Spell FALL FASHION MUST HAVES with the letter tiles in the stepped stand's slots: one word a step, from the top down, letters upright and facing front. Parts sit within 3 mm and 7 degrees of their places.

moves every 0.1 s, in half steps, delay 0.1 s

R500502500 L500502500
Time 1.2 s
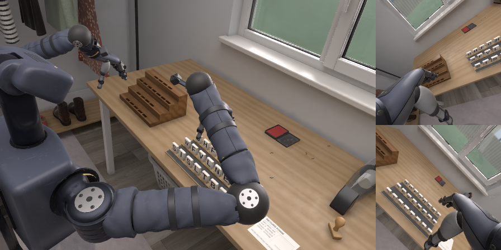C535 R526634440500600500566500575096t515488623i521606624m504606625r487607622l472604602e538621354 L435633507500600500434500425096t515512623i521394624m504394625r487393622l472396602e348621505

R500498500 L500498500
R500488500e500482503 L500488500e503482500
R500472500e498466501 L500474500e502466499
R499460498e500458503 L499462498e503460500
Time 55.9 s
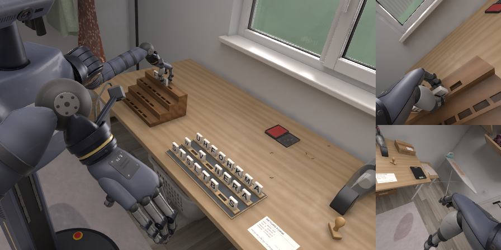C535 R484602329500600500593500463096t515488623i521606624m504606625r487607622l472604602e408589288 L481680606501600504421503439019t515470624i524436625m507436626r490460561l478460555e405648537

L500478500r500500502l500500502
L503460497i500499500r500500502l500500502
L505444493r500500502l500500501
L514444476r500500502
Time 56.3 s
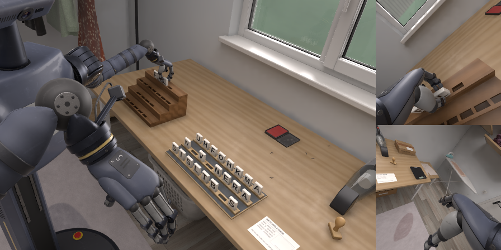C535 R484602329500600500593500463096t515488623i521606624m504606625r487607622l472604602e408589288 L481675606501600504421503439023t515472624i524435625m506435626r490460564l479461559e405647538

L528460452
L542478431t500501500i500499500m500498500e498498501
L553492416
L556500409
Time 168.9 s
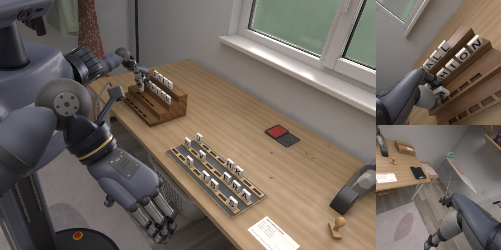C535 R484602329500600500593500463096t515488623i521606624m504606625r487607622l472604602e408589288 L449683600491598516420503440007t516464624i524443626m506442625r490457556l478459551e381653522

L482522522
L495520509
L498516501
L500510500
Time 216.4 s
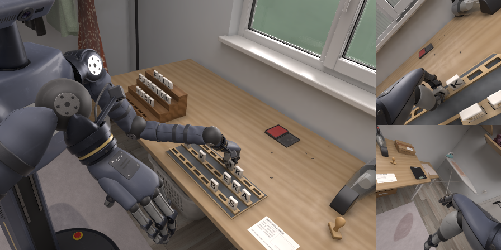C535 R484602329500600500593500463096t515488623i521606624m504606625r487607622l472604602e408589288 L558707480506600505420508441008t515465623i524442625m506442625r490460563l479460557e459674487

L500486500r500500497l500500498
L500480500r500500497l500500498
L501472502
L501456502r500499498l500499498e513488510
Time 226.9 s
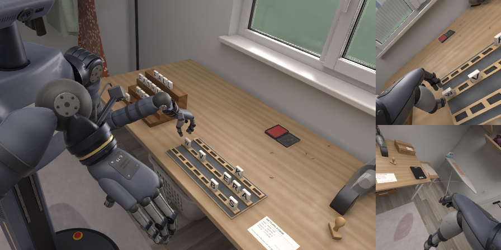C535 R484602329500600500593500463096t515488623i521606624m504606625r487607622l472604602e408589288 L511692508506600504420507440025t515473624i523433625m506433625r490460566l479461560e416681495

L570502418
L569502414
L569500414502500499500e575494463
L568500415e574488471
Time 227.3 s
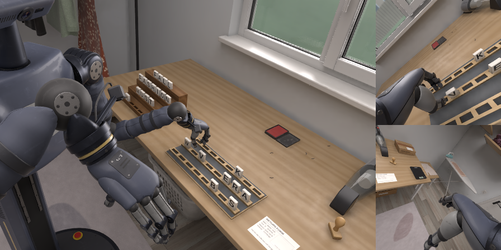C535 R484602329500600500593500463096t515488623i521606624m504606625r487607622l472604602e408589288 L527692490506600504420507440025t515473624i523433625m506433625r490460566l479461560e433683486

L567502418e572486462
L569502417e575482466
L568500415e576476473
L566500416e572472465
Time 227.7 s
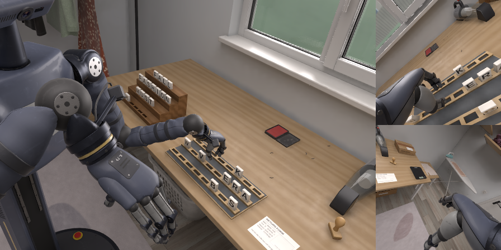C535 R484602329500600500593500463096t515488623i521606624m504606625r487607622l472604602e408589288 L541692472506600505420507440025t515473624i523433625m506433625r490460566l479461560e449680478

L568500415e573466467
L568502415e574460464
L567502418e572454465
L561504423499502498500e566452467
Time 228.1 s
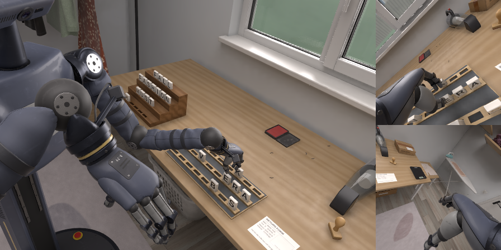C535 R484602329500600500593500463096t515488623i521606624m504606625r487607622l472604602e408589288 L556691454506600505420508440025t515473624i523433625m506433625r490460566l479461560e464673471

L551510436e554456475
L536516456e537468478
L520522474e521482488
L510522487e510490500
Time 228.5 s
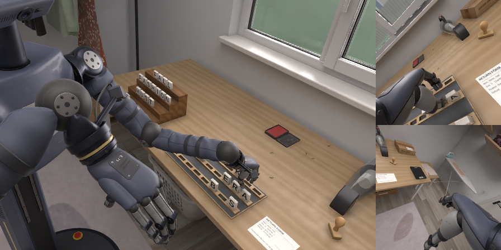C535 R484602329500600500593500463096t515488623i521606624m504606625r487607622l472604602e408589288 L567693440506600505420508441025t515473624i523433625m506433625r490460566l479461560e476664464

L503518497e506494508
L501512502e505498509
hold
hold
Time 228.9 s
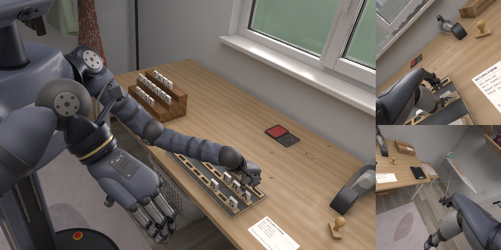C535 R484602329500600500593500463096t515488623i521606624m504606625r487607622l472604602e408589288 L568696438506600505420508441025t515473624i523433625m506433625r490460566l479461560e477663465

hold
hold
L499518498
L500534497
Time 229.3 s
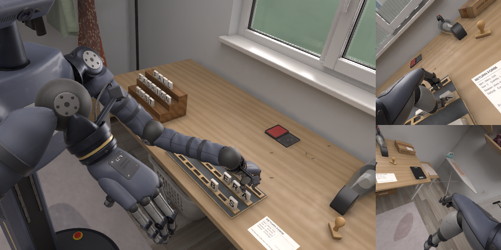C535 R484602329500600500593500463096t515488623i521606624m504606625r487607622l472604602e408589288 L568697438507600504420508441025t515473624i523433625m506433625r490460566l479461560e477663465

L500544497
L500544500t500497500i500503500m500503500
L498536501t500496499i501500500m500501499
L500524500t501491498i500502500m500504499r500499498l500500498
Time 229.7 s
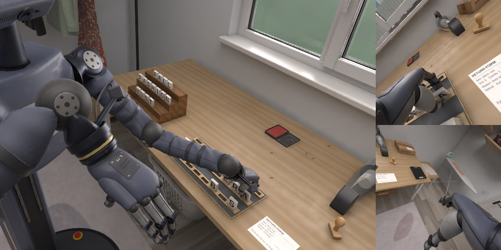C535 R484602329500600500593500463096t515488623i521606624m504606625r487607622l472604602e408589288 L568706438506600504420508441022t515472624i523435625m506434625r490460566l479461560e476664464

L500512500t500499500i500499500m500501500r500499500l500499500
Lt500496499i499502500m500502500r500500499l500500499
Lt499503501i500501500m500500501r500500501l500500501
Lt500499500m500501500
Lt500501501i501502500m500502500
Lt500497500i500503500m500505500
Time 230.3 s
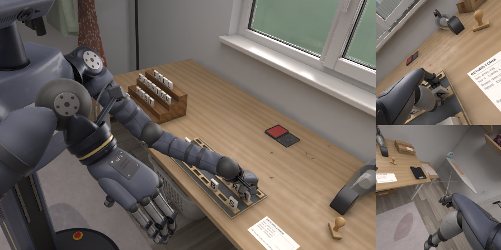C535 R484602329500600500593500463096t515488623i521606624m504606625r487607622l472604602e408589288 L568707438507600504420508441017t515468624i524436625m506437625r490460566l479461559e476664464

Li500504500
Lt500496500i500504500m500504500
Li500504500m500505500
Lt500502500i500504500m500500499
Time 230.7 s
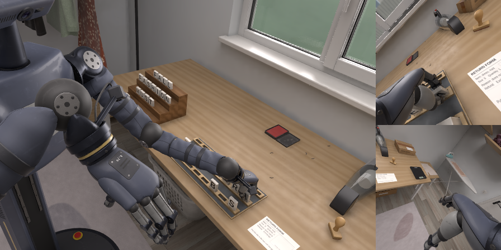C535 R484602329500600500593500463096t515488623i521606624m504606625r487607622l472604602e408589288 L568707438507600504420508441010t515466624i524440625m506441625r490459566l479461560e476664464

Lt500499499i499500500m500501499
Lt501492498i499501499m500503498r500500499l500500499
Lt501486496i499503499m500506498r500500497l500500497
Lt501485495i499505498m500507497l501500497
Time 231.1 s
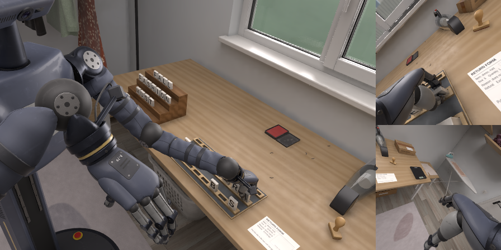C535 R484602329500600500593500463096t515488623i521606624m504606625r487607622l472604602e408589288 L568707438507600504420508441009t515465624i523441625m506442625r490459565l479461559e476664464

L500498500t501487496i499506498r500500497
L500492500m499508497r500500497l501499498
L500488500l501500498
L500486500r500500497l500500498
